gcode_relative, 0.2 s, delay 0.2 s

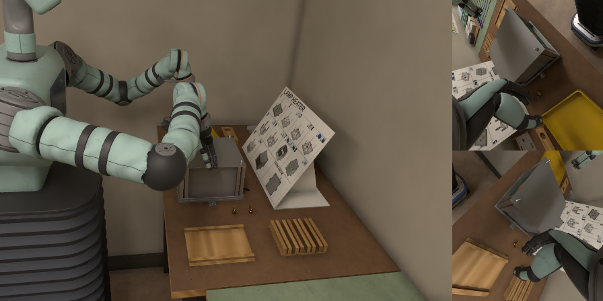R 475 -87 184, 21 -55 -81, 39 80 -45, 32, tips 13 17 104, 20 61 105, 5 62 105. L 476 303 184, 21 56 -80, -39 80 45, 32, tips 15 -18 104, 20 -63 105, 6 -62 105. Base. Camera 298 -986 708, 21 86 -46, 98 -19 8

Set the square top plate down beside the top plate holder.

T1 G91 G1 X0.0 Y0.0 Z0.0 A0.0 B0.0 C0.0 S31.2
T2 G91 G1 X0.0 Y0.0 Z0.0 A0.0 B0.0 C0.0 S27.2
T2 M100 (thumb) -5.5 -26.5 -21.4
T2 M100 (index) 0.1 -9.3 -7.5
T2 M100 (middle) -1.4 -20.0 -11.8
